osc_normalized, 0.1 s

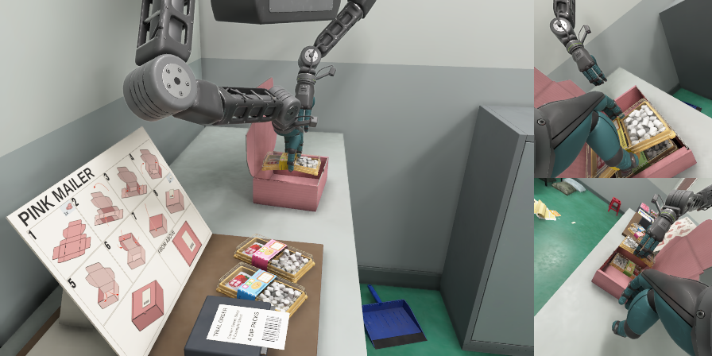R 85 -279 950, 7 -13 -99, -42 89 -15, 31, tips 15 24 124, 21 70 125, 3 69 125, -13 71 122. L -50 -39 926, 3 -7 -100, -44 89 -7, 66, tips 16 -6 124, 21 -88 125, 4 -86 125, -12 -84 122. Base. Camera -717 851 1358, 60 -69 -40, -75 -66 1

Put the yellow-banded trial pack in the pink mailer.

[0.000, 0.000, 0.000, 0.000, 0.000, 0.000, 0.36, 0.000, 0.000, 0.000, 0.000, 0.000, 0.000, 0.000, 0.000, 0.000, 0.000, 0.000, 0.000, 0.076, -0.127, -0.010, -0.010, -0.004, 0.001, -0.29, 0.000, 0.000, 0.000, 0.000, 0.000, 0.000, 0.000, 0.000, 0.000, 0.000, 0.000, 0.000, 0.000, 0.000, 0.000]
